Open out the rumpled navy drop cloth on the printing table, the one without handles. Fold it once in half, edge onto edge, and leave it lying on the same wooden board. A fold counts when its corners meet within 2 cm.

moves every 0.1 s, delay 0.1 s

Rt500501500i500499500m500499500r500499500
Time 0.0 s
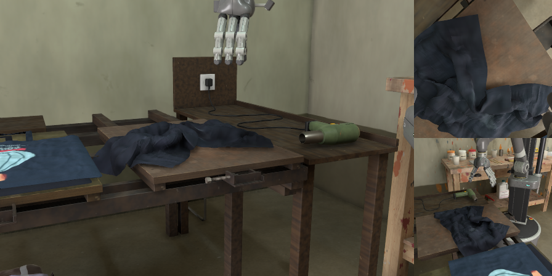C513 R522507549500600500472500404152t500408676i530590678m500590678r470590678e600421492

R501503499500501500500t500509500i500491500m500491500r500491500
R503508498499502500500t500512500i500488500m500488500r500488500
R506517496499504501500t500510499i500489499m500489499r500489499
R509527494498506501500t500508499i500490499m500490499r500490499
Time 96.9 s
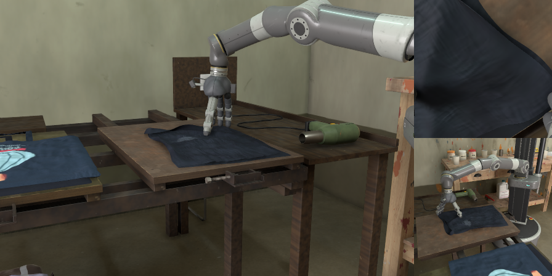C513 R507568610492600501528501596152t500407676i530591678m500591678r470591678e569484530

Rm500499499
hold
hold
R500495500500500500500t500509500i500491501m500491501r500491501
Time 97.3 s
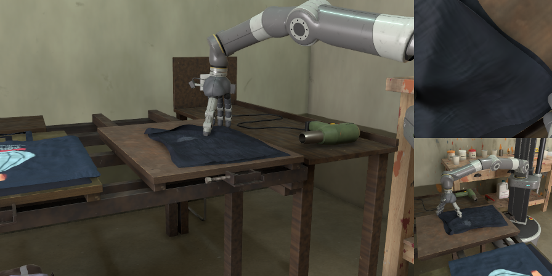C513 R507569610493600502528500596152t500407676i530591678m500591677r470591678e569484530

R500487498500500499500t500512500i500487500m500486501r500487500
R499475491500500498500t500511500i500489500m500487501r500488500
R499468482500500497500t500508499i500491499m500495500r500491499
R497470470499500496500t500506500i500496500m500496500r500496500
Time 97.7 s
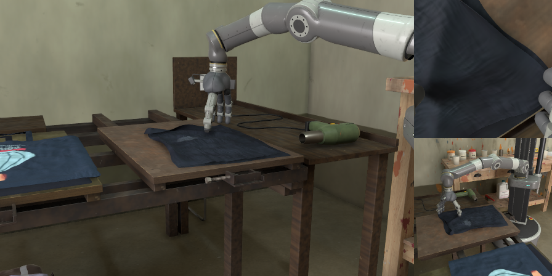C513 R507563609494600502528500596136t500418677i530578678m500578678r470579678e569481528

R496479463498500496500t500501500i500501500m500499500r500499500
R496488470497500497500t500502501i500497500m500495500r500496500
R498493481t500502499i500498500m500498500r500498500
R500498491t500502500i500499500m500499500
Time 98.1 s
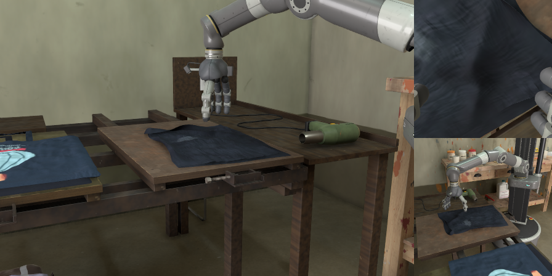C513 R506553595499600500528500596129t500422677i530575678m500574678r470574678e566468518

R500499497499500499500t500507501i500497501m500497501r500496501
Rt500500499i500499500m500499500r500499500
Rt500504500i500497500m500498500r500498500
R501499499t500498499i500501499m500502499r500502499
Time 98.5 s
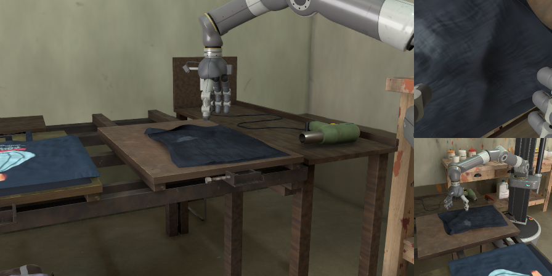C513 R506553593500600499528501596121t500427677i530572679m500571679r470571679e565467517

R505500496500499500500
R510501491500497500500r500502500
R519502482500495499500i500501500
R527503474500493498500
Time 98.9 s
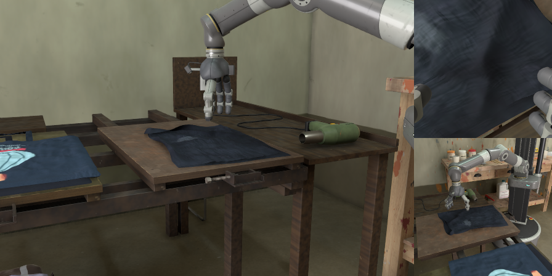C513 R508553591500600499526501597124t500425676i530572678m500573678r470572678e566463515

R534504469500492498500
R537504467500491497500
R538504466500491497500
R538504466500491497500
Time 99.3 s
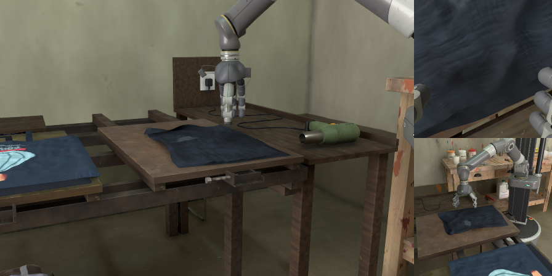C513 R524555577503600499512500599125t500425676i530573678m500573678r470573678e573443501

R538504465500491497500
R537505466500491497500
R533506470500492497500
R527507476499493497500
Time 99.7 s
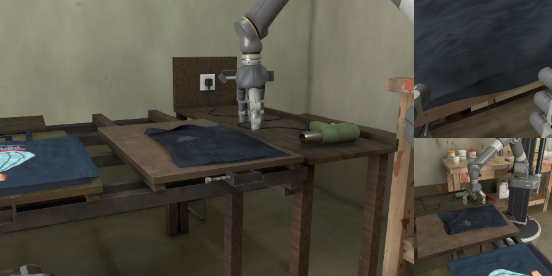C513 R539557563506600501500499600125t500425676i530573678m500573678r470573678e580433494

R518509483499496497500
R511512490
R506514494
R503515496
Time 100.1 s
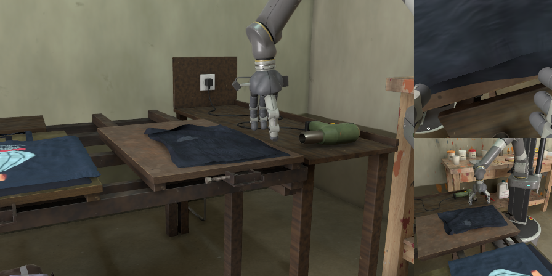C513 R548561555508600501493499600125t500425676i530573678m500573678r470573678e583429490

R502514497
R502512498
R501507499
hold
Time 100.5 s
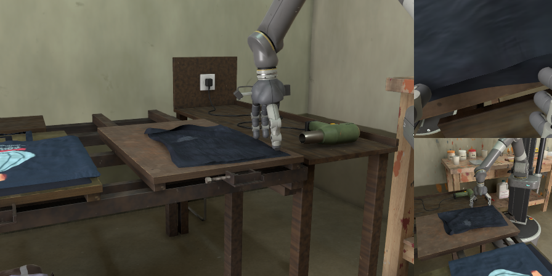C513 R549567554509600501493500600125t500425676i530573678m500573678r470573678e581431492

hold
hold
R500500500
R500502500
R500504500
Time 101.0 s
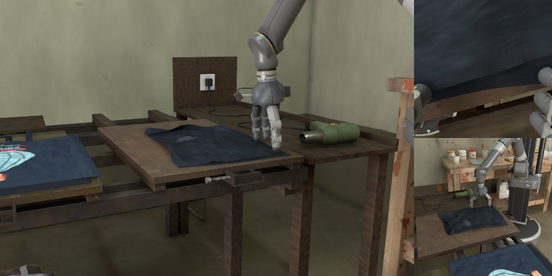C513 R549568554509600501493500600125t500425676i530573678m500573678r470573678e581431492

R500505500
hold
R500504500
R500504500
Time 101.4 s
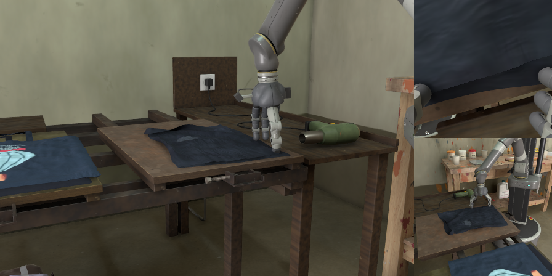C513 R549568554508600502493498600125t500425676i530573678m500573678r470573678e581431492

hold
Ri500501501
R500504499t500491500i500509501m500508500r500508500
R500504498i500512501m500510500r500510500
R500504497499499499500t500489499i500513500r500509500
Rt500489498i500511499r500504500
R501504497i500508498
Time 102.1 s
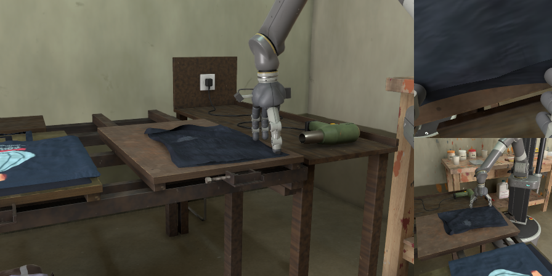C513 R549568553508600502493498600141t500418676i530582679m500583678r470582678e581431491

R501504497t500495499i500506498
R501504497
R500504497500501499500i500503499
R500505497t500500501i500501499
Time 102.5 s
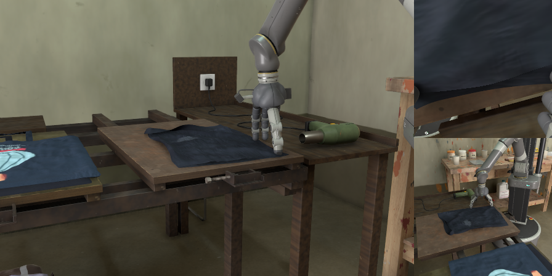C513 R549569552508600502492498600149t500411675i530588678m500583678r470584678e581431490

R501505497t500501500i500500499
R501505497t500504502i500499501m500498501r500499501
R501504497501500500500t500507502i500496502m500496501r500497501
Rt500510503i500494503m500495501r500495501
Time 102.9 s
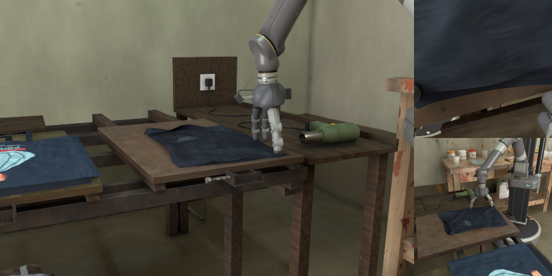C513 R549569552508600502493499600147t500412676i530589677m500583678r470584678e581431491

Rt500510503i500493502m500496501
R500505500
R501505500501499499500t500507502i500495502
R502505501501497499500t500506501i500496501
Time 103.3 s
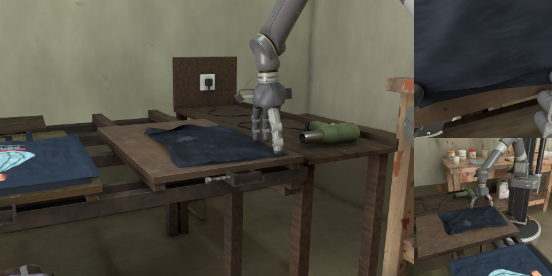C513 R549569551508600501493499600139t500416677i530587678m500578679r470579679e582431490

R503505502501496499500t500504501i500497501m500501500r500501500
R504504502501495499500t500502500m500502499
R504504502501495499500t500501500r500501499
R504505502500495499500r500501499
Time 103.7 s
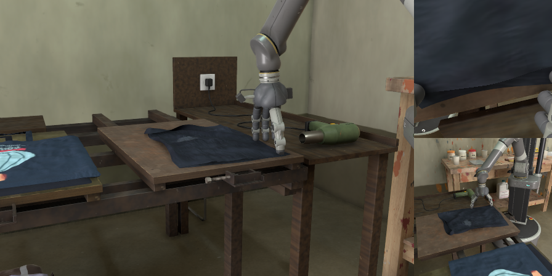C513 R550568552508600502487499599139t500417676i530586678m500579679r470580679e582430491

Rt500501500
R502505500500498500500i500498500
Rt500501500
R501504500500499499500
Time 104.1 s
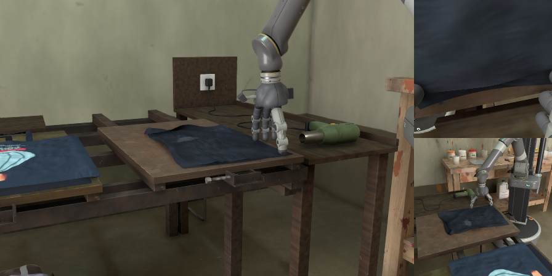C513 R551569552507600502484499599140t500416676i530586677m500580678r470581678e583430492

R501504500
R500499500500500500500
R501497500500500499500
R501495500500499498500
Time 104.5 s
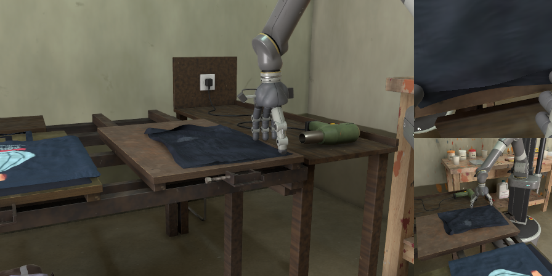C513 R551568552507600502484499599140t500416676i530585678m500580678r470581678e583430492

R500493500500499498500t500498500i500499500m500504500r500503500
R500493501
Ri500499500
hold
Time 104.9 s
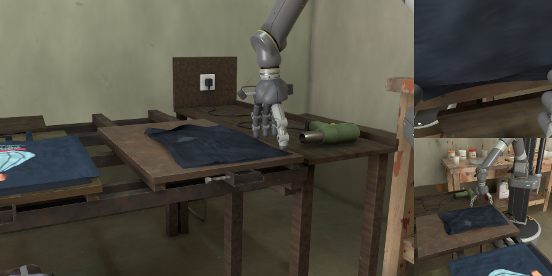C513 R551566552509600502483500599145t500415676i530584678m500584678r470584678e584429490

R500500500t500502500i500498500m500499500r500498500
R500498499500498500500t500511500i500490500m500491500r500490500
R499496498500494500500t500512500i500488500m500489500r500488500
R498493496500487500500t500510500i500495500m500489500r500490500
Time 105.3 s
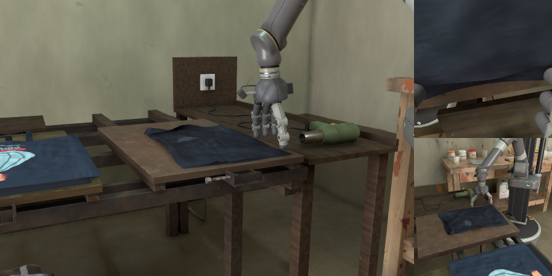C513 R551565552509600502481500598133t500421676i530577678m500578679r470577678e584429490

R497489495500481500500i500495500m500497500r500496500
R495487492499476501500t500499500i500499500m500501500r500501500
R494489488499472501500t500497501i500496500m500499500r500498500
R493493486500470500500t500500499i500498500m500497500r500498500
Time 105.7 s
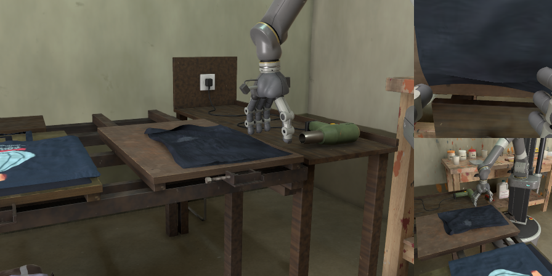C513 R549560549507600504451500587123t500426676i530571678m500573679r470572678e588426489

R491496484500470500500t500503500i500498500m500499500
R490499482500470500500t500501500
R490500482500470500500t500502500i500498500m500499500r500499500
R490500482500470500500t500500499i500500501m500501500
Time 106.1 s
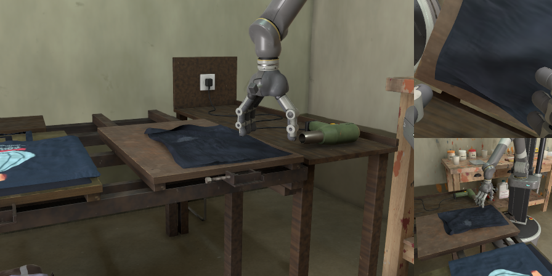C513 R545559542504600508416499555121t500427676i530569678m500571679r470570678e593422486

R490501482500471500500t500503500i500499500m500499500r500499500
R490500482500471500500t500501500i500501500r500501500
R490500481499470500500r500501500
R490501483499472500500
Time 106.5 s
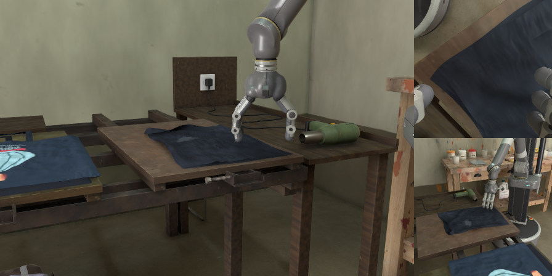C513 R540559532500600509400500505119t500428676i530569678m500570678r470570678e596420485

R492501485500476500500
R494500489500482501500
R496500493500488501500
R498500497500494500500
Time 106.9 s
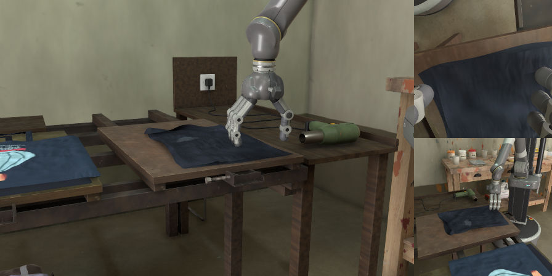C513 R537559528497600509402499478119t500428676i530569678m500570678r470570678e597420485

R499500499
hold
hold
R500504500
R500509500
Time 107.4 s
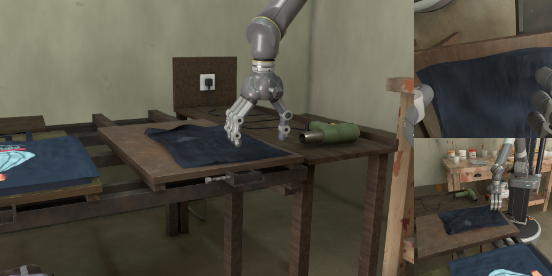C513 R537559527497600508403499475119t500428676i530569678m500570678r470570678e598420485

R499514499
R499515499
R499514499499500500500
R500511499
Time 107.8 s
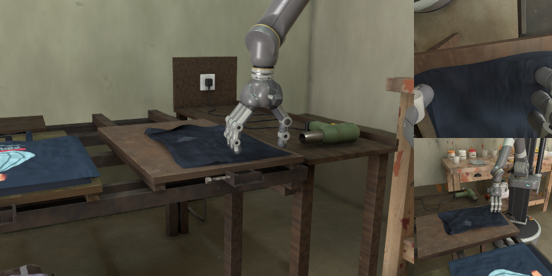C513 R537565527497600508403500475119t500428676i530569678m500570678r470570678e594422486

R500506500
hold
hold
hold
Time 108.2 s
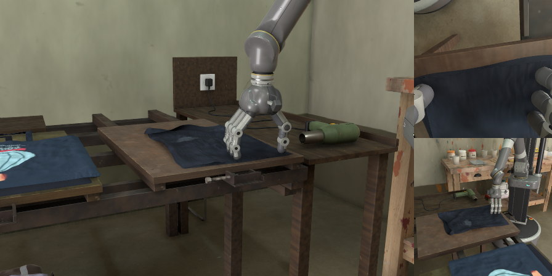C513 R536568527497600508403499475119t500428676i530569678m500570678r470570678e592423488

R500501500
R500503500
R500504500
R500505500
hold
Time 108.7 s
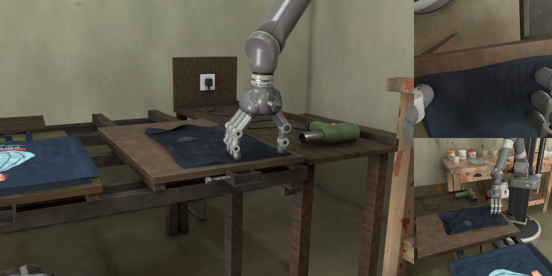C513 R536568527497600507403499475119t500428676i530569678m500570678r470570678e592423488

hold
Rt500495500i500505501m500504500r500504500
R501504500t500490500i500512500m500508500r500509500
R502504500t500488500
R503505500t500490499i500512499
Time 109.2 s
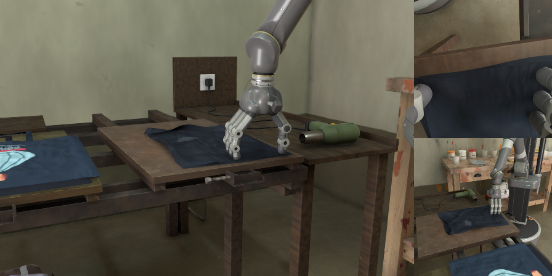C513 R537568527496600507403498475130t500423676i530573679m500576679r470576678e593423489

R503504500501501500500i500509499
R503504500i500508499
R503505500
R503504500t500496499i500502499
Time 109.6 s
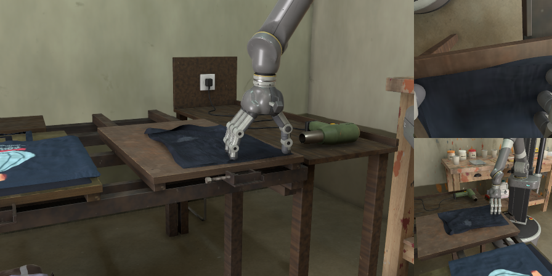C513 R537568527496600508403498475136t500418676i530583678m500578679r470578678e593423488

R504504500
Rt500502500i500499500r500499500
R502504500t500507502i500496502m500498501r500497501
Rt500511502i500493502m500496501r500496501
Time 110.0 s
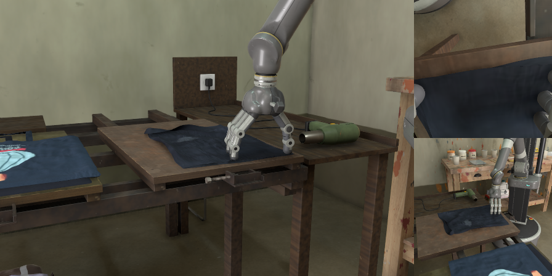C513 R538569527496600508403498476137t500418676i530584677m500578679r470578678e593423488

Rt500511503r500496501
Rt500511502m500496500
hold
Rt500508501
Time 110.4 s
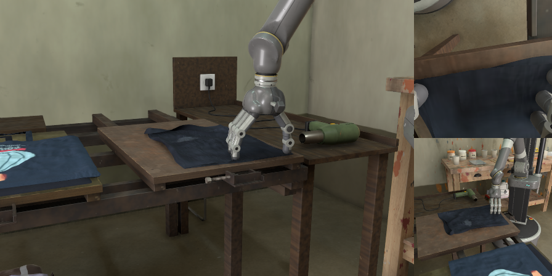C513 R539568527497600508403499476130t500421676i530583678m500575679r470574679e593423488

Rt500505501m500499500
R500500500500500500500
R500498500t500509502i500492502m500497501r500497500
R500496499501499500500t500511501i500492502m500495501r500495500
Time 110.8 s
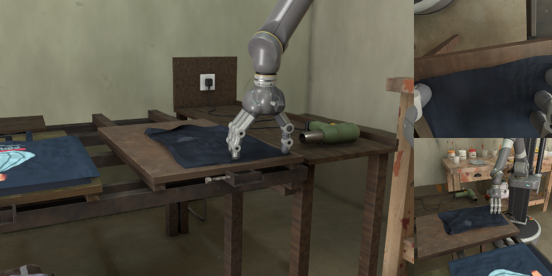C513 R538568527497600508403499476125t500426677i530580678m500574679r470574679e593423488

R500491496503496501500t500509501i500494501
R500488494505492503500t500507500i500496500m500496500r500496500
R501490494505492504500t500505500i500496500m500497500r500497500
R501495495504494502500t500495498i500500499m500500499r500499499
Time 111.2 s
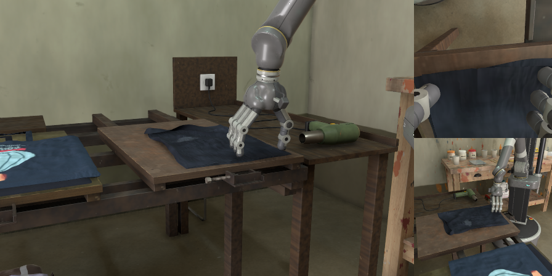C513 R538564526493599512405498468109t500436678i530572680m500569680r470569679e596420485

Ri500499499m500500499
Rm500500499r500500499
Ri500498499
R500498500i500497499
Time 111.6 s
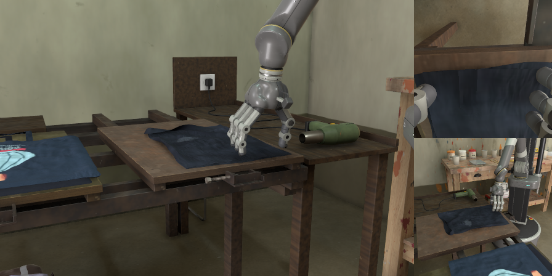C513 R539563525492599515406498465114t500431676i530570679m500568679r470567678e598419482

R500496500501500501500t500504500i500500499m500499500r500499500
R500496500t500500499i500499500r500501500
Ri500499500
Rt500498500
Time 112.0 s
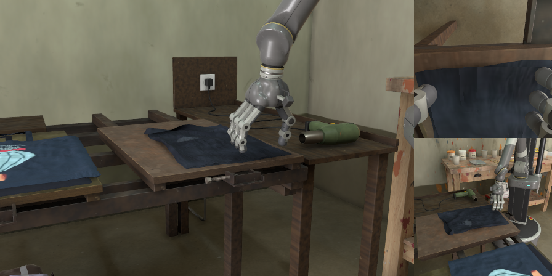C513 R539562525491598515407497465112t500432676i530569678m500567679r470567678e599418482

hold
hold
R500496500499500499500
R499490500497499498500
R498479499494499497500
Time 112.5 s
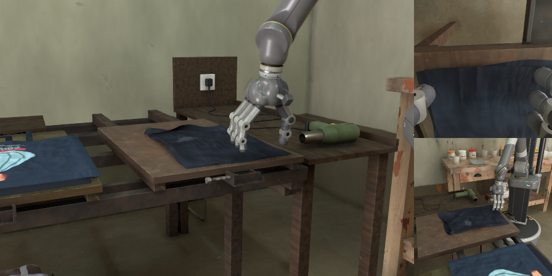C513 R538560525493599513407498464114t500430676i530568678m500567679r470568678e600418482

R497467499491500495500
R492458494491501494500
R486455488493500496500
R481456483495500497500
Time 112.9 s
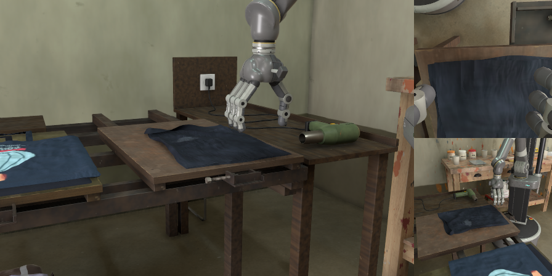C513 R535543521499600502407500464114t500430676i530568678m500567679r470568678e605416481

R477458480
R476462479
R478465479500500500500
R483473484
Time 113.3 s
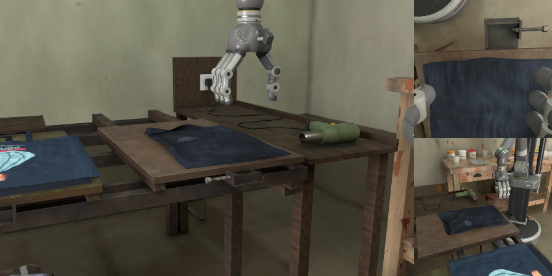C513 R526528514500600500407500464114t500430676i530568678m500567679r470568678e607415478

R489483490
R494492495
R498497498
hold
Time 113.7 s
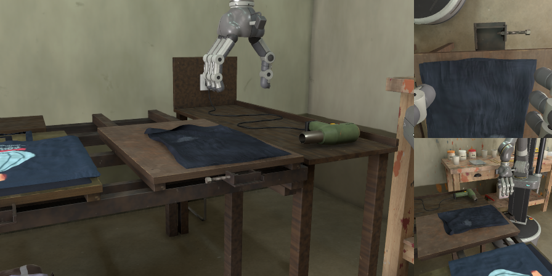C513 R522521510500600500407500464114t500430676i530568678m500567679r470568678e607414476

R500500500
hold
hold
hold
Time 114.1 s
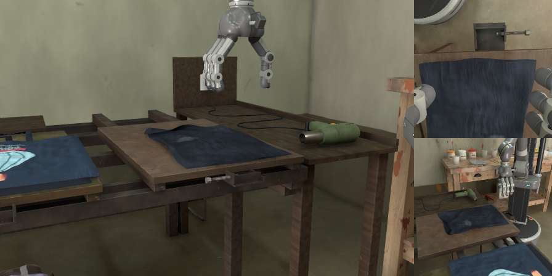C513 R522521510500600500407500464114t500430676i530568678m500567679r470568678e607414476

hold
hold
hold
hold
